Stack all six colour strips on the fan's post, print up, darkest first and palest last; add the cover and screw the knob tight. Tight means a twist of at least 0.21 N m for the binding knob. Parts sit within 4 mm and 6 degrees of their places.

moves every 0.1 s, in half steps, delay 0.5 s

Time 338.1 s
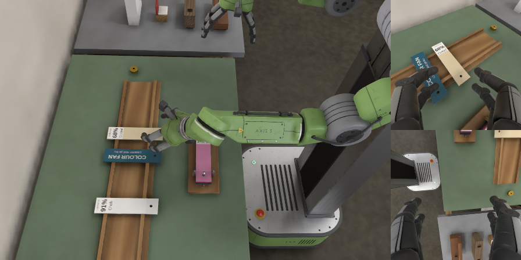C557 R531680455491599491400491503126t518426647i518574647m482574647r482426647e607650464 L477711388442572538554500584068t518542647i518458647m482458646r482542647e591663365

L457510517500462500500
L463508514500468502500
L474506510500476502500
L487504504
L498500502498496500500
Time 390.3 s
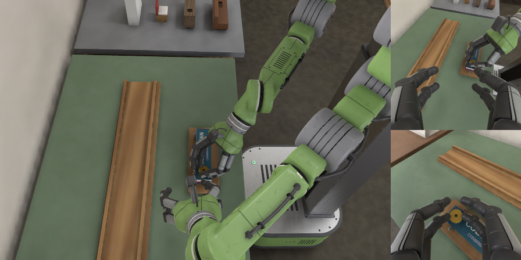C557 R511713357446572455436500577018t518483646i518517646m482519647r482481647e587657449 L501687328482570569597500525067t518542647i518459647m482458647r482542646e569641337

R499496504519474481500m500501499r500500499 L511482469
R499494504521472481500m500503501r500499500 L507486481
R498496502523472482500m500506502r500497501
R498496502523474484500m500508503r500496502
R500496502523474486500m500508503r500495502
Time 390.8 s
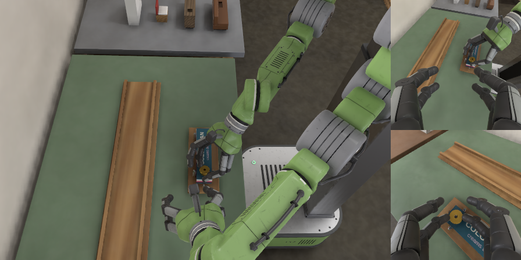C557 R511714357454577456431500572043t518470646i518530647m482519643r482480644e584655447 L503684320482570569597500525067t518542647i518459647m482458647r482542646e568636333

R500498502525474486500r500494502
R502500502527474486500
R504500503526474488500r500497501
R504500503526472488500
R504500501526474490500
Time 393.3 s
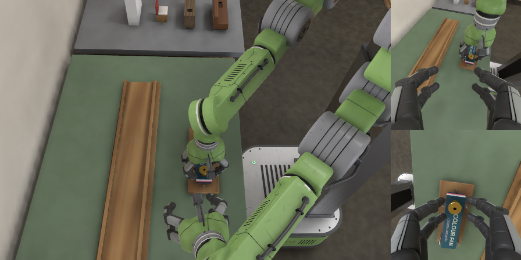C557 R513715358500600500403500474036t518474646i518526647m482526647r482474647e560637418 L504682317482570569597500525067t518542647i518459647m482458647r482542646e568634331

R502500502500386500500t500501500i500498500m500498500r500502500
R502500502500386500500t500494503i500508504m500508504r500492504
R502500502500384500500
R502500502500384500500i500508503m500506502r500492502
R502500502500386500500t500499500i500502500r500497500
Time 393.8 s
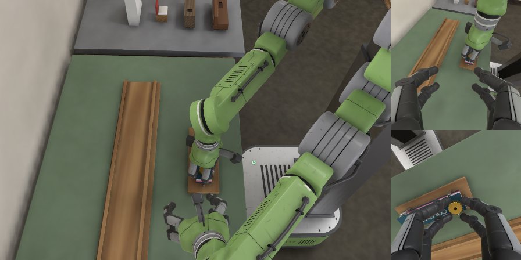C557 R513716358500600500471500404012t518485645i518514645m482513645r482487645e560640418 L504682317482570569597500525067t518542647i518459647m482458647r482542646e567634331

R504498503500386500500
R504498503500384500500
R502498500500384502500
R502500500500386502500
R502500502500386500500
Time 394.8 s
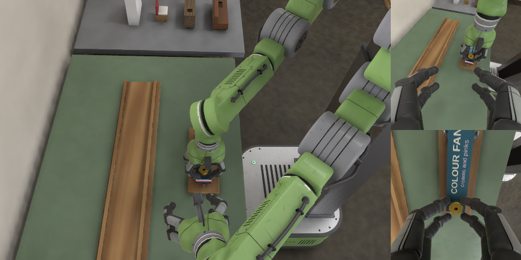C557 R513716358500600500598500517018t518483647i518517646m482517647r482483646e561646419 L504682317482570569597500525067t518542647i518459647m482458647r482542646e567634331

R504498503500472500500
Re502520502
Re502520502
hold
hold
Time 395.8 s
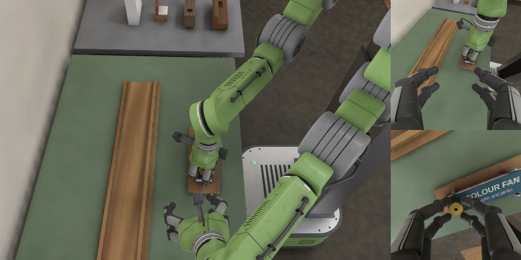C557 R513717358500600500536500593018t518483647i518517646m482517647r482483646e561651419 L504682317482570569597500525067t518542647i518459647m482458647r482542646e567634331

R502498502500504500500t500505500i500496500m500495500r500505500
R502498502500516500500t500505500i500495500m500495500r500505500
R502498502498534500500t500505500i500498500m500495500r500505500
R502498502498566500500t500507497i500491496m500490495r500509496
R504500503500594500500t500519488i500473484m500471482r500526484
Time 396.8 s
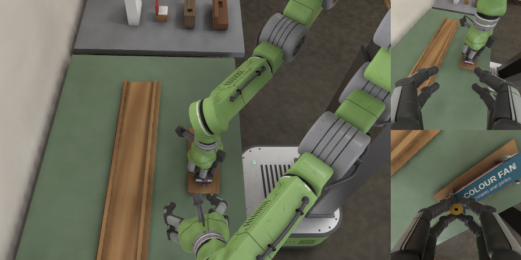C557 R513716358500600500563500578000t519494647i518508646m482507647r482494646e561650419 L504682317482570569597500525067t518542647i518459647m482458647r482542646e567634331

R502498502500612500500i500458465
R502498502500612500500
R502498502500612500500i500457464
R504498503500612500500r500543464e498492498
R504496503498614500500
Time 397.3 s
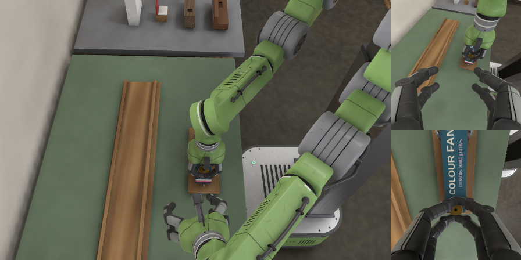C557 R513716358500600500598500480000t521501643i518506645m482501643r482496645e561648419 L504682317482570569597500525067t518542647i518459647m482458647r482542646e568634331

R502496502498614500500
R502498502500614500500i500456463r500544463
R502498502500612500500t497523483
R502496502500612502500
R502498502500612502500
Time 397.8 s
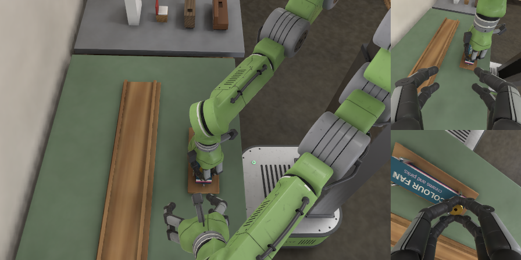C557 R513716358500600500545500411000t521501643i518507646m482501644r482494646e561646419 L504682317482570569597500525067t518542647i518459647m482458647r482542646e568634331

R502498502500614500500i500456462e497490495
R502498502500614500500r500544462
R502498502500612500500
R502496500500612502500
R502496502500612502500r500545461
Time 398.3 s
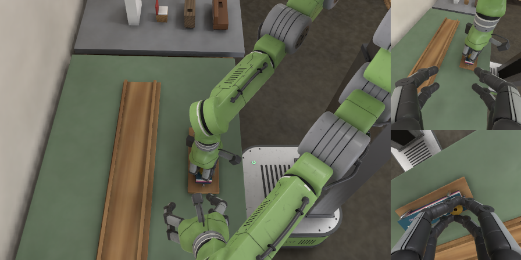C557 R513716358500600500449500414000t521503641i518507647m482501643r482494646e561643419 L504682317482570569597500525067t518542647i518459647m482458647r482542646e567634331

R504496503500612500500i500454461
R504498503500612500500
R502498502500614500500
R502498502500614502500
R502498502500612502500
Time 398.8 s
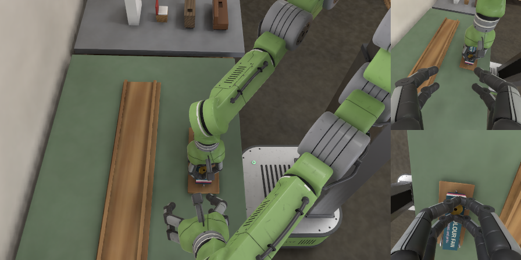C557 R513716358500600500400500497000t520503641i518509647m482501643r482493647e560640418 L504682317482570569597500525067t518542647i518459647m482458647r482542646e567634331

R504498503500606500500
R502496502500570500500
hold
hold
Rt498521486i500456465m500464471r500544465e507544509
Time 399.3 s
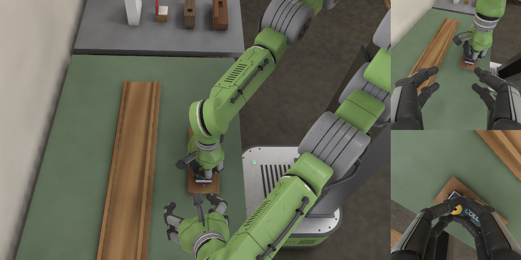C557 R513716358500600500443500582000t520503641i518509647m482501643r482493647e560635417 L504682317482570569597500525067t518542647i518459647m482458647r482542646e568634331

Rt498516491i500462473m500470479r500537473e507544509
Rt498514492i500464475m500471481r500536475e507544509
Re507544509
Rt498515491e507544509
Re507544509
Re507544509
Re507544509
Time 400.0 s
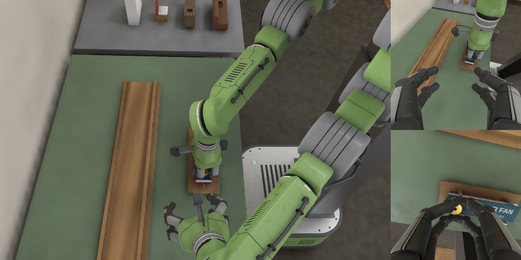C557 R513716358500600501480499598000t520503641i518509648m482500643r482493647e559632417 L504682317482570569597500525067t518542647i518459647m482458647r482542646e568634331

Re507544509
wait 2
Rt499512493i500466478m500475484r500533478
Rt499500499i500481488m500490494r500518488
Rt499485504i500500497m500510502r500499497
Rt499480505i500507499m500517503r500492499
hold
Rt499484505m500512502r500488502
Rt498487504i500503500m500505501r500491501
Rt498487505m500501501r500492502
R506504501500494500500t498488504r500493501
R506504501500484498500t497488504m500499500r500494502
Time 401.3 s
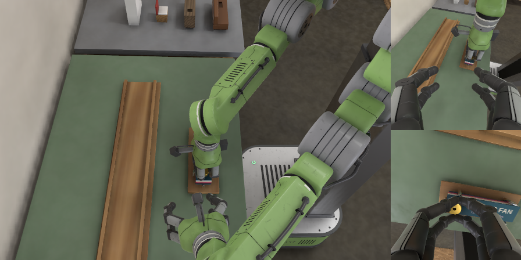C557 R513716359500600501480499598000t520496642i518511646m482507644r482493645e559632417 L504682317482570569597500525067t518542647i518459647m482458647r482542646e567634331

R508506501500456498500t497489503
R508508501500420498500
R510508504500396500500m500501500r500497501
R509508506502386498500
R510510504502386498500
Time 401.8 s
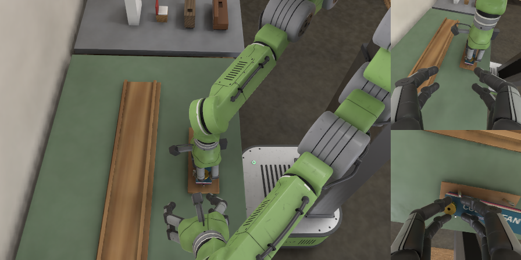C557 R512715358499600500477500597017t520484646i518517647m482517647r482482646e559632417 L504682317482570569597500525067t518542647i518459647m482458647r482542646e567634331

R510508504502386498500
R507506505502384500500t498498501r500498501
R504498503500386500500t501506499r500503500
R503500505500388500500t502508498r500504499
R501498504500388500500
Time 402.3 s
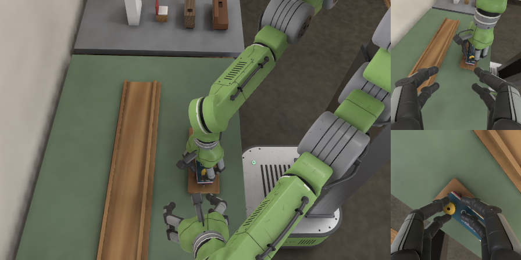C557 R512715358500600499416500555020t519481647i518517647m482517646r482483646e559635417 L504682317482570569597500525067t518542647i518459647m482458647r482542646e568634331

R501500504500386500500t501503499
R502500502500386500500
R502500502500388500500
R502498502500388500500
R502498502500388500500
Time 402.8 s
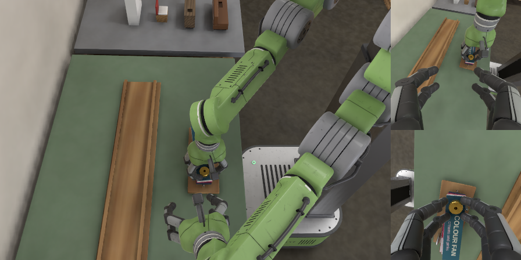C557 R513716358500600500409500458020t518481647i518517647m482517646r482482647e560639418 L504682317482570569597500525067t518542647i518459647m482458647r482542646e568634331

R502498502500388500500
R502498502500388500500
R502498500500388500500
R504498503500386500500
R504498503500386500500
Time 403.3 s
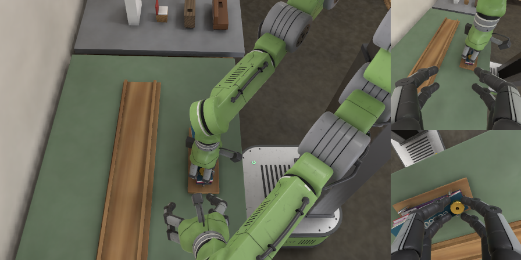C557 R513716358500600500486500401019t519483647i518517647m482517646r482483647e561642419 L504682317482570569597500525067t518542647i518459647m482458647r482542646e568634331

R502500502500388500500
R502498502500388500500
R502498502500388500500
R502498502500388502500
R502498502500386502500
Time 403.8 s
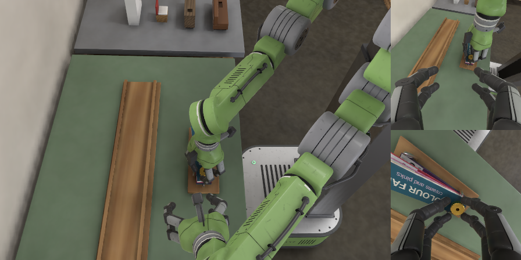C557 R513716358500600500569500428018t519483647i518517647m482517646r482483647e561644419 L504682317482570569597500525067t518542647i518459647m482458647r482542646e567634331

R504500503500388500500
R502498502500388500500
R502498502500388500500
R502498502500410500500
R502500502500454500500
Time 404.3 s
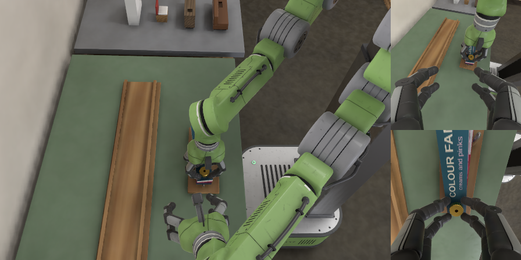C557 R513716358500600500598500519018t519483647i518517647m482517646r482483647e561647419 L504682317482570569597500525067t518542647i518459647m482458647r482542646e567634331

hold
hold
R504498503500500500500
R504490503t500494500i500506500m500506500r500495500
R502476502t500489500i500511500m500511500r500489500
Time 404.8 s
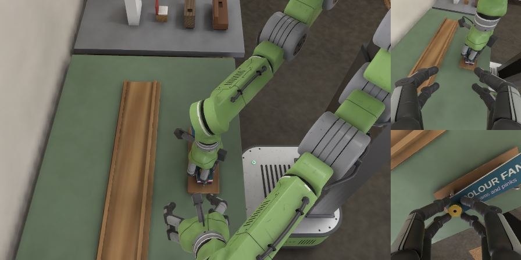C557 R513716358500600500538500593018t519483647i518517646m482517646r482483647e561649419 L504682317482570569597500525067t518542647i518459647m482458647r482542646e567634331

R501468506498508500500t500485500i500516500m500516500r500484500
R500472512500518500500t500483500i500518500m500518500r500482500
R501482520500528500500t500483500i500518500m500518500r500482500
R500490524500536500500t500487500i500514500m500514500r500486500
R501498529500540500500
R499500528500542500500
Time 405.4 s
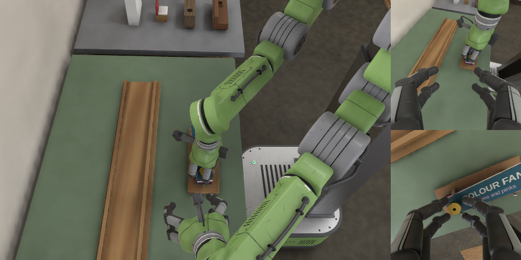C557 R513713358500600500536500593033t519475647i518524647m482524647r482476647e561649419 L504682317482570569597500525067t518542647i518459647m482458647r482542646e567634331

R499498528500542500500
R500498526500542500500
R500498526500540500500
R499500528500540500500
R499498528500542500500
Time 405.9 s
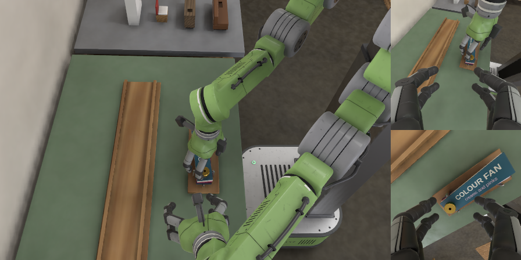C557 R513710364500600500561500579075t519455647i518545647m482545647r482455647e563650424 L504682317482570569597500525067t518542647i518459647m482458647r482542646e567634331

R499498528500542500500
R499498528500540498500
R499500528502540498500
R500500526502540500500
R500500526500540500500
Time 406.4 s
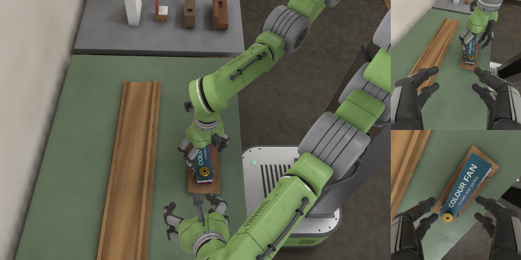C557 R512710369500600500584501555076t519454647i518546647m482546647r482454647e564651428 L504682317482570569597500525067t518542647i518459647m482458647r482542646e567634331

R500504524500536500500
R501518518500528500500
R502528513500516500500
R501530506
R502524502
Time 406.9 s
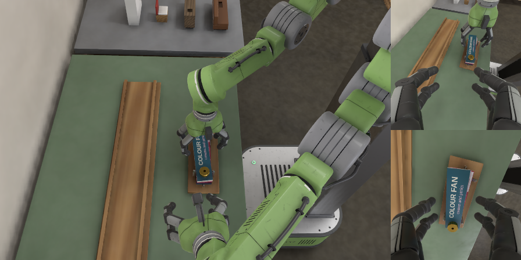C557 R511710376500600500598500520076t519454647i518546647m482546647r482454647e565651432 L504682317482570569597500525067t518542647i518459647m482458647r482542646e567634331

R502514502
R502506502
R502500502
hold
hold
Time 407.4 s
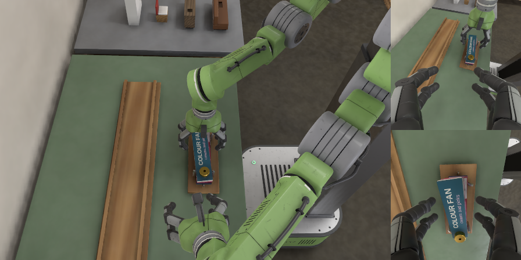C557 R511715380500600500600500500076t519454647i518546647m482546647r482454647e566653434 L504682317482570569597500525067t518542647i518459647m482458647r482542646e567634331

hold
R502500502t500505500i500494500m500494500r500505500
R502502502t500511500i500489500m500489500r500511500
Rt500512500i500488500m500488500r500512500
Rt500503500i500498500m500498500r500503500
R504500501t500510498i500485497m500485497r500515497
R506500501t500503500i500498500m500498500r500503500
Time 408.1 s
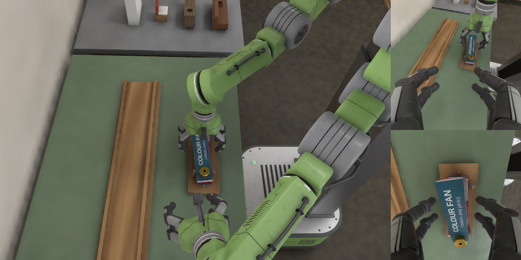C557 R511717380500600500600500500075t519454647i518546647m482546647r482454647e566654434 L504682317482570569597500525067t518542647i518459647m482458647r482542646e567634331

R508500501t500507499i500490499m500490499r500510499
R508498503t500511498i500486497m500485497r500514497
R508498503t500509498i500489498m500488498r500511498
R506498501t500507499i500494499m500491499r500508499
R506498501t500504499i500496499m500494499r500505499
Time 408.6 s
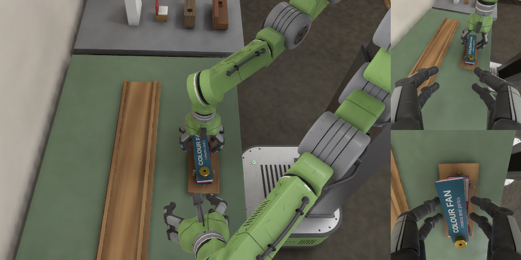C557 R511718380500600500600500500052t519466647i518534646m482534646r482466646e567654434 L504682317482570569597500525067t518542647i518459647m482458647r482542646e567634331

R508498501t500503500i500498500m500496500r500503500
Rt500502500i500499500m500497500r500502500
Ri500499500m500499500r500502500
Rt500501500i500499500
R502500502i500501500m500500499r500501499
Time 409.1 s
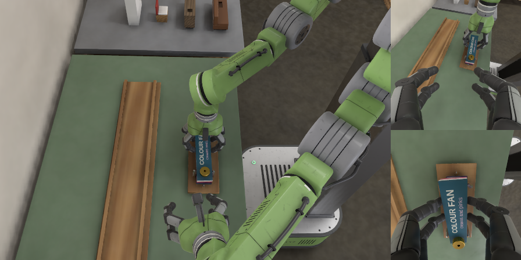C557 R513718380500600500600500500040t519471646i518527646m482528646r482472646e567654435 L504682317482570569597500525067t518542647i518459647m482458647r482542646e567634331

hold
hold
R502500502498500500500i500499500
R501502504494500501500t499500500
R503506505490500500500
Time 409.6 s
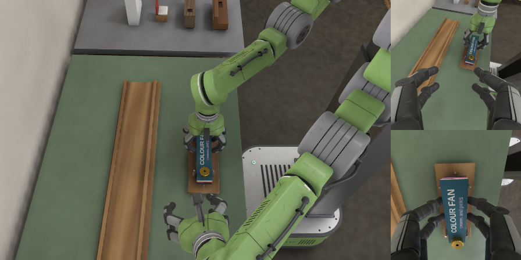C557 R513718380500600500600500500042t519471647i518528646m482529647r482471647e568654435 L504682317482570569597500525067t518542647i518459647m482458647r482542646e567634331

R501506504490500500500
R501506504490500500500r500500501
R501506504490500500500t501500500i500500499m500500501
R501506504492500501500i500500499
R502504502494500501500i500500501
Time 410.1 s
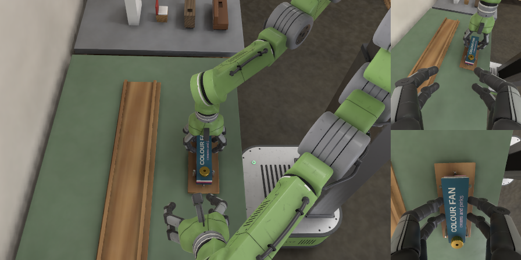C557 R513719380500600497600500500043t518471647i518529646m482529646r482471646e569655437 L504682317482570569597500525067t518542647i518459647m482458647r482542646e567634331

Ri500500501
R502498500498500500500r500500499
hold
R502498502
hold
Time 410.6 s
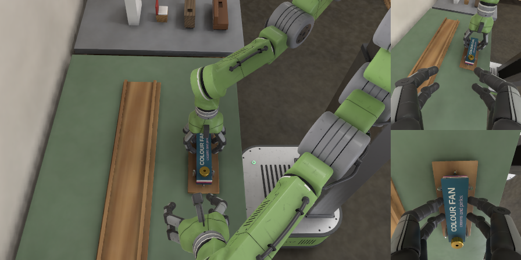C557 R513720380500599490600500500043t519470647i518529646m482530647r482470647e570657439 L504682317482570569597500525067t518542647i518459647m482458647r482542646e567634331

Rt500498500i500501500m500501500r500498501
Rt500496500i500504500m500504500r500496501
Rt500494500i500506500m500506500r500494501
Rr500495500
hold
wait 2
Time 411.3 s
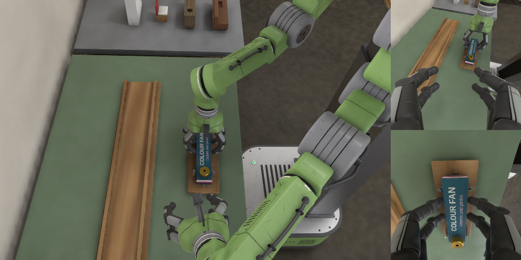C557 R513721380500599488600500500045t519469647i518530647m482530647r482469647e570658440 L504682317482570569597500525067t518542647i518459647m482458647r482542646e567634331

R502496500
R502480500506500501500
R503466494512500500500
R503468470514500500500
R502480441512500500500
R503490423508500499500
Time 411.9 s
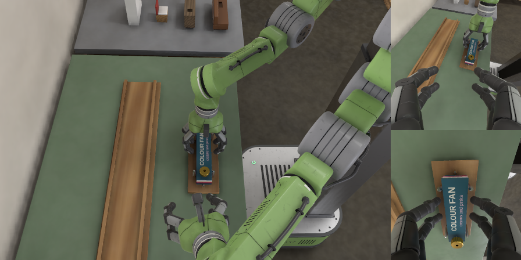C557 R513721380500599488600500500055t519464647i518536647m482536647r482464647e570658440 L504682317482570569597500525067t518542647i518459647m482458647r482542646e567634331

R504496419506500501500
R504498432
R503498450
R503498472500500500500
R504498489
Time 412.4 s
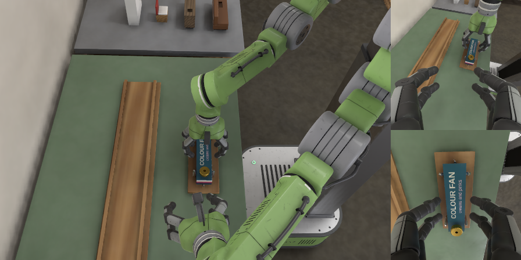C557 R513715370500600498600500500055t519464647i518536647m482536647r482464647e565651429 L504682317482571569597500525067t518542647i518459647m482458647r482542646e567634331

R503498496
hold
hold
hold
hold
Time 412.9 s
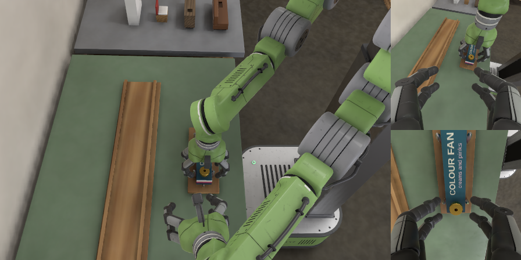C557 R513715358500600501600500500055t519464647i518536647m482536647r482464647e561645419 L504682317482570569597500525067t518542647i518459647m482458647r482542646e568634331

R501500504500456500500t500503500i500497500m500497500r500503500
R501500504500412500500t500509500i500491500m500491500r500509500
R502500502500390500500t500512500i500488500m500488500r500512500
R502500502500388500500t500513500i500488500m500487500r500513500
R502502502500388500500t500505499i500493498m500493498r500507498
R502502502500394500500t500516494i500477491m500477491r500523491
